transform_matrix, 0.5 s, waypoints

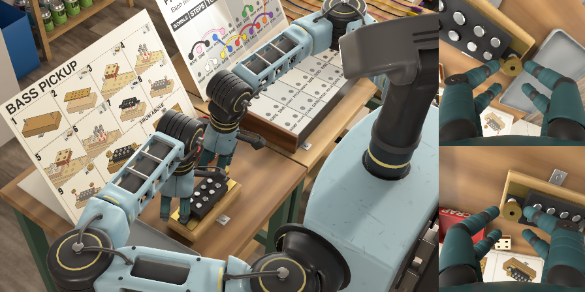R 411 -72 77, 10 3 -99, -30 95 0, 30, tips 19 -24 132, 19 23 131, -19 23 131, -19 -23 131. L 408 68 76, 6 4 -100, -57 82 0, 30, tips 18 23 131, 19 -23 131, -19 -22 131, -19 23 131. Base. Camera -73 584 1016, 40 -55 -73, -80 -60 1
right matrix: -0.948 -0.301 0.104 0.411 -0.299 0.954 0.033 -0.072 -0.109 0.000 -0.994 0.077; gripper: 0.030; thumb: 0.019 -0.024 0.132; index: 0.019 0.023 0.131; middle: -0.019 0.023 0.131; ring: -0.019 -0.023 0.131
left matrix: -0.820 -0.569 0.061 0.408 -0.568 0.822 0.040 0.068 -0.073 -0.001 -0.997 0.076; gripper: 0.030; thumb: 0.018 0.023 0.131; index: 0.019 -0.023 0.131; middle: -0.019 -0.022 0.131; ring: -0.019 0.023 0.131
base: 0.000 0.000 0.000

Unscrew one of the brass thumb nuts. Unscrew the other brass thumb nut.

right matrix: -0.992 -0.076 0.098 0.412 -0.075 0.997 0.008 -0.076 -0.098 0.000 -0.995 0.077; thumb: 0.019 -0.023 0.132; middle: -0.019 0.022 0.131; ring: -0.019 -0.022 0.131
left matrix: -0.926 -0.370 0.075 0.410 -0.369 0.929 0.030 0.065 -0.081 0.001 -0.997 0.076; index: 0.019 -0.022 0.131; ring: -0.019 0.022 0.130
